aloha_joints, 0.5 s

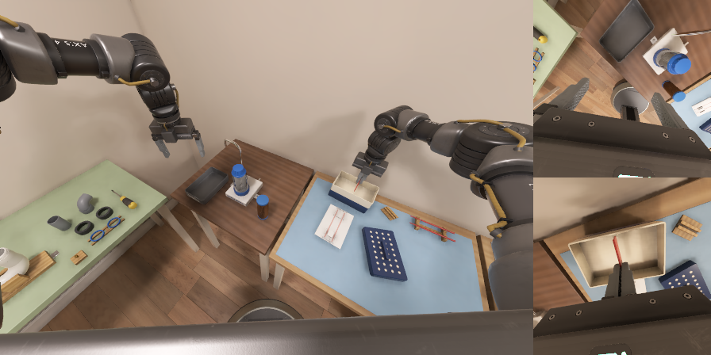R joints 86 37 -106 59 -74 7 151, 610 -424 127, -1 0 -100, -62 -79 1, 2. L joints 118 23 -128 83 -66 28 148, 601 261 309, 0 0 -100, 0 -100 0, 110. Torso joints 783. Base. Camera 129 -2 712, 66 -2 -75, -4 -100 0
[2.055, 0.396, -2.241, 1.456, -1.153, 0.494, 2.584, 1.00, 1.507, 0.650, -1.843, 1.024, -1.285, 0.115, 2.630, 0.02, 0.783, 0.000, 0.000, 0.000]

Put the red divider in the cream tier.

[2.055, 0.396, -2.241, 1.456, -1.154, 0.495, 2.584, 1.00, 1.494, 0.640, -1.839, 1.007, -1.278, 0.113, 2.644, 0.00, 0.782, 0.000, 0.000, 0.000]
